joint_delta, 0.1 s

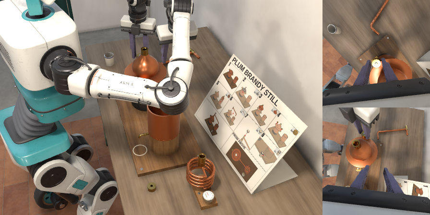R joints 87 56 -64 108 -78 94 -17, 452 -195 279, 11 33 -94, 95 -33 0, 52. L joints 105 12 -100 91 -75 83 -61, 430 -3 190, 0 0 -100, 66 -75 0, 38. Torso joints 301. Base. Camera -212 -1093 1053, 42 61 -67, 82 -57 -1

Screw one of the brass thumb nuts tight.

L513498485500514487771500
